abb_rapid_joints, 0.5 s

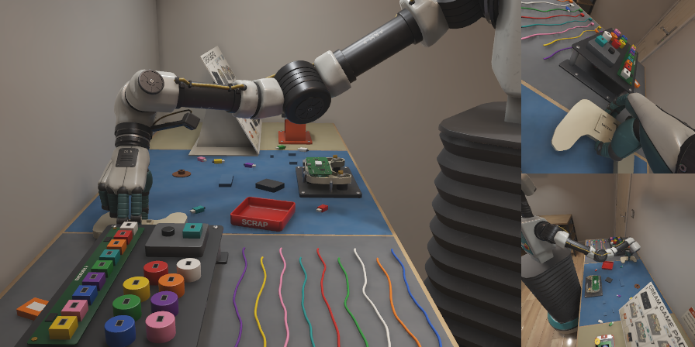R joints 38 42 57 66 -81 -61, 520 -508 17, 0 0 -100, 77 64 0, 50, tips 16 14 124, 23 80 125, 6 80 125, -10 40 62, -21 40 56. Torso joints 337. Base. Camera 975 172 372, -72 -62 -31, -66 75 0
MoveAbsJ [37.6,42.3,57.4,65.8,-80.8,-61.3], vmax, fine, tool0;
g_MoveTo 50.5;
Set_thumb [15.6,14.2,124.3];
Set_index [23.4,79.8,125.3];
Set_middle [6.4,79.7,125.1];
Set_ring [-9.6,40.2,62.4];
Set_little [-20.8,39.8,56.5];
Set_torso [337.1];
Set_base [0.0,0.0,0.0];

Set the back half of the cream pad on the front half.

MoveAbsJ [34.7,44.4,64.5,67.1,-81.1,-54.4], vmax, fine, tool0;
g_MoveTo 35.1;
Set_thumb [16.6,39.4,119.5];
Set_index [22.4,65.2,123.4];
Set_middle [6.1,65.7,122.1];
Set_ring [-9.6,40.7,58.0];
Set_little [-21.2,40.8,52.8];
Set_base [-0.2,0.1,0.0];
